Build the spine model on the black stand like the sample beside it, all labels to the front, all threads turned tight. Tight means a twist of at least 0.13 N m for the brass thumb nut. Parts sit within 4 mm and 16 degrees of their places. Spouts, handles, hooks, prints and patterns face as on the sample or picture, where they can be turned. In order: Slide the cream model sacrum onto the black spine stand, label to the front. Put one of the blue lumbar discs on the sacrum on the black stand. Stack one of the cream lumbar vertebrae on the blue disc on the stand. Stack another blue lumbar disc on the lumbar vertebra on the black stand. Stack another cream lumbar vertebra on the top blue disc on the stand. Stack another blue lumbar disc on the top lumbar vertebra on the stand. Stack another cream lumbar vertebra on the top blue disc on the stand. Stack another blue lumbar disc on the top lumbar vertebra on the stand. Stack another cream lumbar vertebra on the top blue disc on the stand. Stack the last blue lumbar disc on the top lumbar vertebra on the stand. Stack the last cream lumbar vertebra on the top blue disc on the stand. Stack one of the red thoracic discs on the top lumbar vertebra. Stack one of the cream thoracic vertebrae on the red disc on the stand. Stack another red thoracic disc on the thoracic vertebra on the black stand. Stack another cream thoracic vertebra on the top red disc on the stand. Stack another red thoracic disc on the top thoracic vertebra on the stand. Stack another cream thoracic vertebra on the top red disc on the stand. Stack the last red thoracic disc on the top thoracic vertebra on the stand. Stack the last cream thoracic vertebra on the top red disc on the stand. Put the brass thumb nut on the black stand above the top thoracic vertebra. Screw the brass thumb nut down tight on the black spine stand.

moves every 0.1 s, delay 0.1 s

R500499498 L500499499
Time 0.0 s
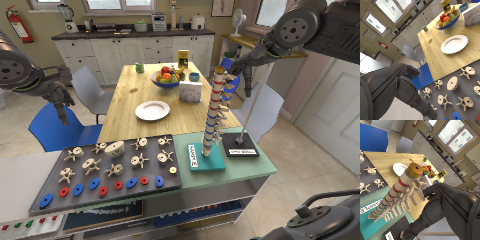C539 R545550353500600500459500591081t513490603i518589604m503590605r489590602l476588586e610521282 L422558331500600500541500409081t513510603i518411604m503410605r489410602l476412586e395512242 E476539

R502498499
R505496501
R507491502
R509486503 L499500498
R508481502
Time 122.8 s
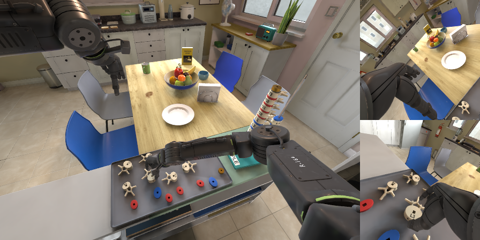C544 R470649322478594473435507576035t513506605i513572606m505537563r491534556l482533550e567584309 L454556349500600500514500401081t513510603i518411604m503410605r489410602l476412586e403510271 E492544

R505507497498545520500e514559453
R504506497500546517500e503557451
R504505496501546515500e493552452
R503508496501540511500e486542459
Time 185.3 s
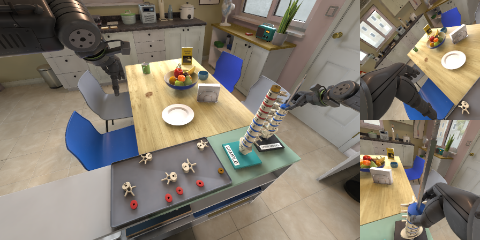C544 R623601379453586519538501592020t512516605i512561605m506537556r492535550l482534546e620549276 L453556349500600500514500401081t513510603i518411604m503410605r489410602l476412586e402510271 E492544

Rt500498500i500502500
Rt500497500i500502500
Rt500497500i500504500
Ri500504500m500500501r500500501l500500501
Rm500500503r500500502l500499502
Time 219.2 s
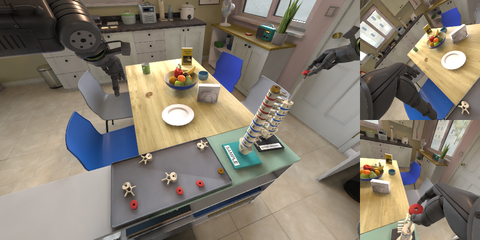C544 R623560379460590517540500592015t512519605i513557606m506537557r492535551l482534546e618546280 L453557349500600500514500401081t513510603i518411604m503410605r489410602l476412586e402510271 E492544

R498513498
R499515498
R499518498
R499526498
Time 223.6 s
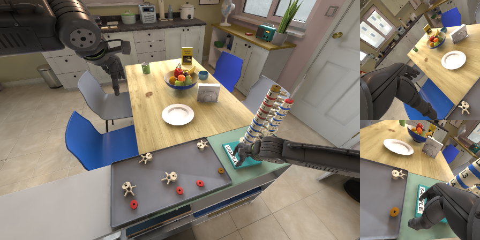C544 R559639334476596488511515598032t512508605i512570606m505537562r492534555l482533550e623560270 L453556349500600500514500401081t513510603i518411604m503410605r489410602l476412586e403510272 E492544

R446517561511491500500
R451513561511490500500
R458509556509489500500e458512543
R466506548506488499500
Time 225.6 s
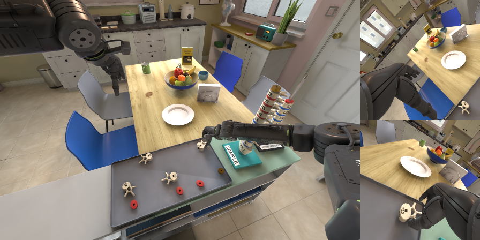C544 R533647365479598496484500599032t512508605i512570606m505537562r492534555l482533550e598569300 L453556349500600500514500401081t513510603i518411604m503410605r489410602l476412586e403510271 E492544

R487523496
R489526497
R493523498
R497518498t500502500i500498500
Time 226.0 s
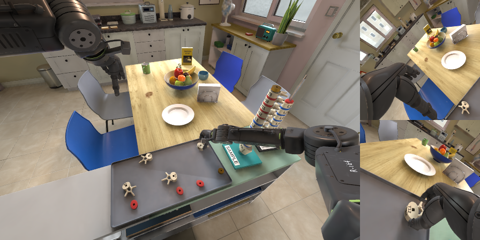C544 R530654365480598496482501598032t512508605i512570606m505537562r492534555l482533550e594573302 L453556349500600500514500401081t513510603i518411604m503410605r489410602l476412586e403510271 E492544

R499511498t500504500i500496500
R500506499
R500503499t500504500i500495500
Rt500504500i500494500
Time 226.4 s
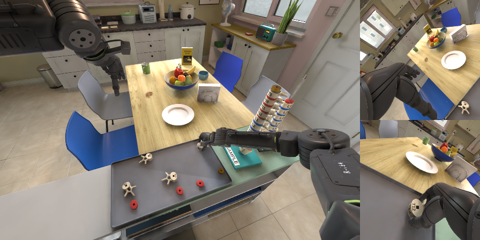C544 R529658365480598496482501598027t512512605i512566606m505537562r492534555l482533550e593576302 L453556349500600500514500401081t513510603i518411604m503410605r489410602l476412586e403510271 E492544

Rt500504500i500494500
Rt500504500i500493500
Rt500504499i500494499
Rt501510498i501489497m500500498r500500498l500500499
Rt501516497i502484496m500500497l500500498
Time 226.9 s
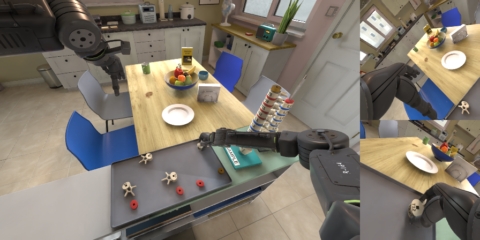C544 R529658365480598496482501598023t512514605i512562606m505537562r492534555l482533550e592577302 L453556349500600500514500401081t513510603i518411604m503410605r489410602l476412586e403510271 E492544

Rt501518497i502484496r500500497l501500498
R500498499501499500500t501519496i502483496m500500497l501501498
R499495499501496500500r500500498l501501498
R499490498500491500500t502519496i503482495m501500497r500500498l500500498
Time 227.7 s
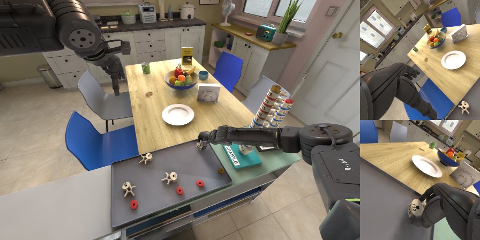C544 R528656363481598492466501594021t512515605i514561605m506537556r492534550l482534545e592572304 L453556349500600500514500401081t513510603i518411604m503410605r489410602l476412586e403510271 E492544

R460484476500461492500m500501498r500501498l500501498e473477519
R455489475501461492500
R454494476501462492500
R455498477501461494500
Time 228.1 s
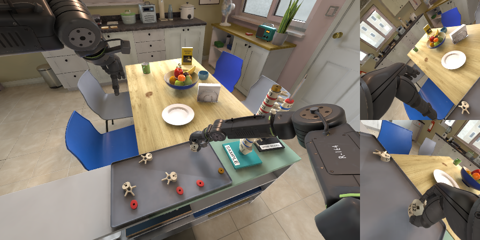C544 R518651357493599487432505573021t513515605i512561605m505538553r492534548l482534543e585563309 L453556349500600500514500401081t513510603i518411604m503410605r489410602l476412586e403510271 E492544

R461501480501462496500r499501499l500501500
R466503484500463498500
R473505487500466500500
R478506490499468502500
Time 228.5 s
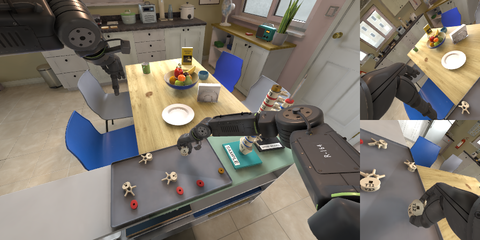C544 R505651351505599487409509540021t513515605i512561605m505538553r491535547l482535543e577567312 L454556349500600500514500401081t513510603i518411604m503410605r489410602l476412586e403510271 E492544

R484507493497471504500
R490507496495473506500
R493507497494474506500
R494507498494475506500
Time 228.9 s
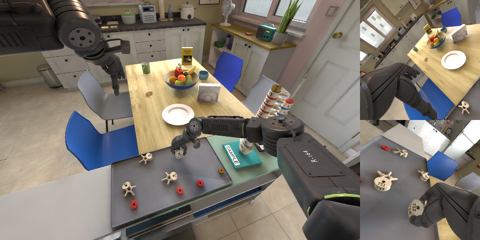C544 R499653349507599486401508508021t513515605i512561605m505538553r491535547l482535543e570576312 L454556349500600500514500401081t513510603i518411604m503410605r489410602l476412586e403510271 E492544

R495506498494476505500
R497505498495478504500
R498506498497484502500
R500507498499490501500t500514497i502486497r500501500
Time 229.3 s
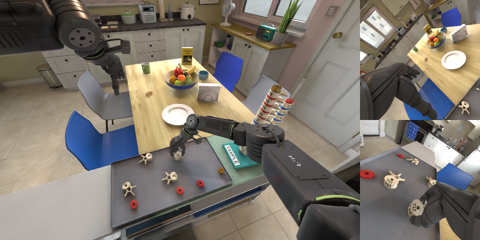C544 R497656348505598481402501481021t513515605i512561605m505538553r491535547l482535543e560582311 L454556349500600500514500401081t513510603i518411604m503410605r489410602l476412586e403510271 E492544

R500506498t500505499i501495499r500501500
R501504499t500499500i500501500r500499500
Rt500499500i500501500r500499500
Rt501498500i500502500
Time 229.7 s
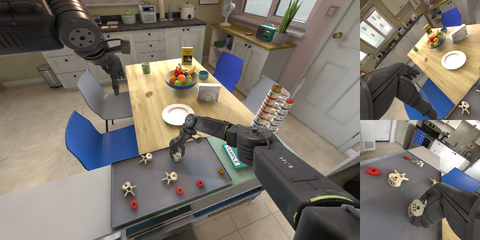C544 R497658348506598480404500472023t512514604i512562605m505538553r491536547l482535543e555584311 L454556349500600500514500401081t513510603i518411604m503410605r489410602l476412586e403510271 E492544

Rt500498500i500502500
R500499498t500495500i500506500m500500501r500500501l500499501
Rt500497500m500499505r500498502l500500502
Rt500499500i500503500m500498506r500499505l500499503
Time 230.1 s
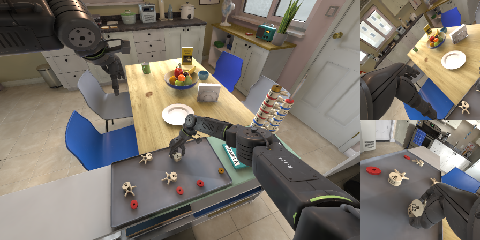C544 R497658348506598480404500472027t512511605i512565605m505538553r491535548l482535543e555584311 L454556349500600500514500401081t513510603i518411604m503410605r489410602l476412586e403510271 E492544

R500497499i501501500m500499506l501498505
R501489499i501500500m500500505r500500503e502491504
R501479499500501500500r500500502l500500502
R501473499499506500500r500500502l500500502
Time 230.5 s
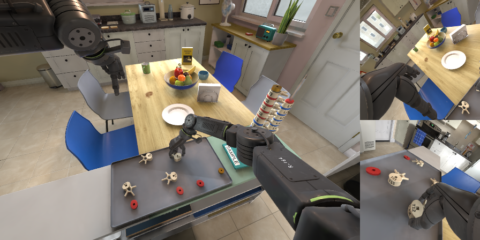C544 R497657348506598480404500472029t512510605i512568605m505536560r491534552l482533548e555584311 L454556349500600500514500401081t513510603i518411604m503410605r489410602l476412586e403510271 E492544

R501475498498514500500t500498500i500502500m500500501
R501480499498527498500r500500502
R502487499500538496500i500502500
R502490499501542495500e537477500
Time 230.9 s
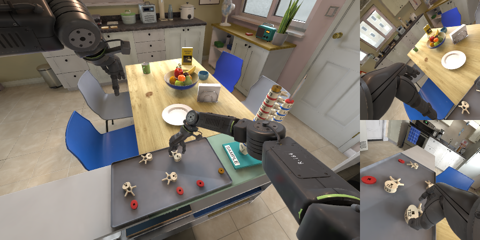C544 R497650348504598479401501484031t512509605i513569605m505537562r491534555l482533550e563579312 L454556349500600500514500401081t513510603i518411604m503410605r489410602l476412586e403510271 E492544

R501492498502541495500e529472501
R501493497501538496500e519468503
R500495497500536497500e510467504
R501496498499534500500e502468506
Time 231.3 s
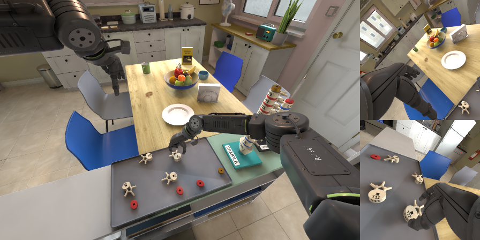C544 R497648348501598479404507528032t512509605i513570605m505536562r492534555l482533550e573571313 L453556349500600500514500401081t513510603i518411604m503410605r489410602l476412586e403510271 E492544

R501497498498532502500e499474505
R502498498497530504500e502485502
R501499498496529505500e509500497
R502500498496529506500
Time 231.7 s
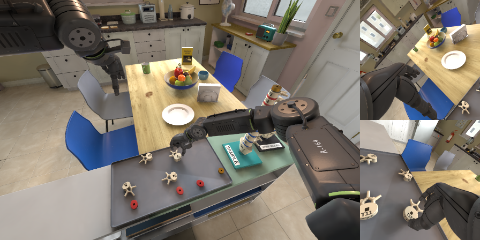C544 R498647348493598479420508560032t512509605i513570605m505536562r492534555l482533550e574561314 L454556349500600500514500401081t513510603i518411604m503410605r489410602l476412586e403510271 E492544

R502502498496530506500
R502503497497534509500
R502503498497540512500
R503504498499544514500
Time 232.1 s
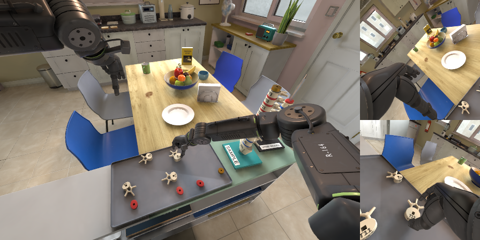C544 R498647347480596479443507582032t512509605i513570605m505536562r492534555l482533550e579566311 L453556349500600500514500401081t513510603i518411604m503410605r489410602l476412586e403510271 E492544

R504504499500547515500
R504503498502547515500
R504503498503548514500e500547475
R503504497504545512500e492541479
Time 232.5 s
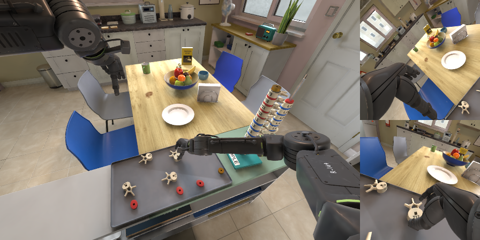C544 R498649347459591492486503599032t512509605i513570605m505536562r492534555l482533550e586583303 L453556349500600500514500401081t513510603i518411604m503410605r489410602l476412586e403510271 E492544

R502506497504541510500e485536484
R500513497503529506500e483529488
R500520498e485522492
R499523498501507501500e489515494
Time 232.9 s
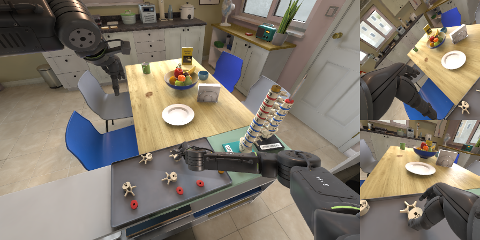C544 R498651348450585516531500595032t512509605i513570605m505536562r492534555l482533550e583595297 L453556349500600500514500401081t513510603i518411604m503410605r489410602l476412586e403510271 E492544

R500521498t500503500i500498500e492510496
R500514499t500505500i500495500
R500509499
Rt500504500i500495500
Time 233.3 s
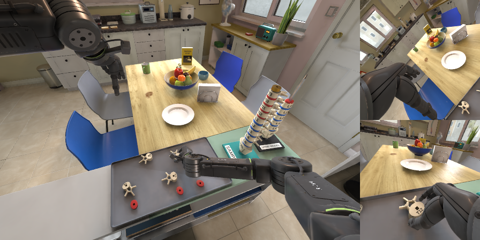C544 R498657347451585519536500593029t512511605i513568605m505536562r492534555l482533550e581599295 L453556349500600500514500401081t513510603i518411604m503410605r489410602l476412586e403510271 E492544

Rt500504500i500495500
Rt500504500i500495500
Rt500501500i500497500
Rt500506499i500493499m500500499
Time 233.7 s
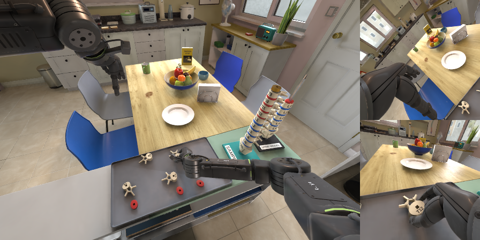C544 R498659347451585519536500593023t513514605i513563606m505536562r492534555l482533550e580600295 L453556349500600500514500401081t513510603i518411604m503410605r489410602l476412586e403510271 E492544

Rt501513497i502487497m500500497r500500498l500500498
Rt501519496i502482496l501500498
Ri502483496m500500497r500500497
R501498499t501519496i502482495m500500497l501500498
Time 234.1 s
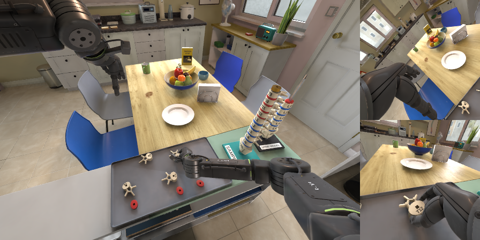C544 R498659347451585519536500593021t513516604i513561605m505537560r492534554l482533549e580600295 L453556349500600500514500401081t513510603i518411604m503410605r489410602l476412586e403510271 E492544

R501490500500498500500r500500498
R501480503500496500500m500500497r500500498l500500498
R502465510500494500500
R505452517500494500500m500500498r500500498l500500498e513472514
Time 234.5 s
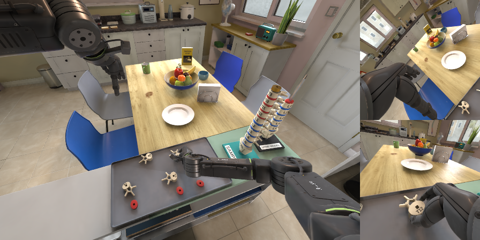C544 R498656348451585518535500594020t513516604i513561605m505537557r492534552l482533547e581598295 L453556349500600500514500401081t513510603i518411604m503410605r489410602l476412586e403510271 E492544

R509438525m500500498r500500498e515464517
R514429529500499500500e516460517
R519424530500501500500m500501498r500501498l500501498e517459514
R523423529500503500500e517459511
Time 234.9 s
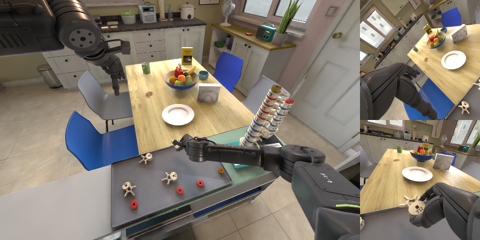C544 R501640354450585516531500595020t513516604i513561605m505537554r492533549l482533545e586589300 L453556349500600500514500401081t513510603i518411604m503410605r489410602l476412586e403510271 E492544

R529424528500505500500e519459507
R533425526500506500500e519461504
R538426525500507500500e520463500
R542428523500508500500r500501499l500501500e520465497
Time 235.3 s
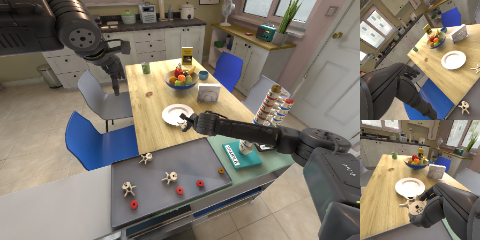C544 R509616364451585518535500594021t513516604i513561605m505538553r492534548l482534543e592576303 L453556349500600500514500401081t513510603i518411604m503410605r489410602l476412586e403510271 E492544

R546431522500509500500e521466494
R550434519500509500500e520468492
R555437517500510500500e521470489
R559439515501510500500e520473487
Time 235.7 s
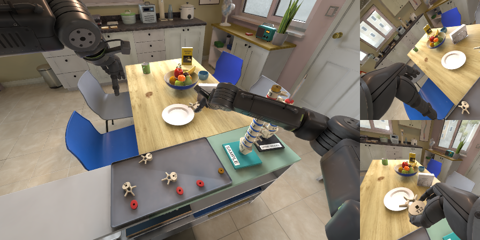C544 R523594372452585523543500590021t513516604i513561605m505538553r492535547l482535543e598565301 L453556349500600500514500401081t513510603i518411604m503410605r489410602l476412586e403510271 E492544

R563443513501511500500e523469483
R566446511500511500500e522470482
R570450509500511500500e522474478
R572454507500511499500
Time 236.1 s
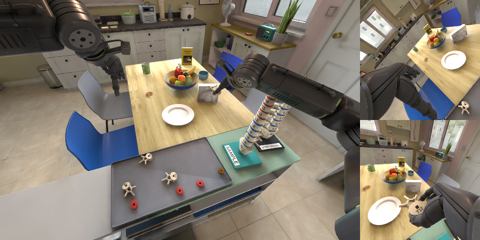C544 R542576377455585528553500585021t513516604i513561605m505538553r492535547l482535543e606555296 L453556349500600500514500401081t513510603i518411604m503410605r489410602l476412586e403510271 E492544

R575458504500512499500
R577463503500512500500
R579468500500512500500
R581472499500511500500
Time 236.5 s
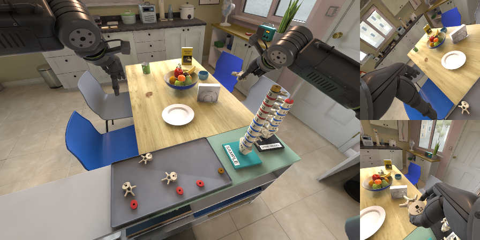C544 R565562379459585533563500578021t513516604i513561605m505538553r492535547l482535543e612550289 L453556349500600500514500401081t513510603i518411604m503410605r489410602l476412586e403510271 E492544

R582477497501511499500
R583481495500511499500
R582487494500511499500e511496481
R579493493500511499500e510496482
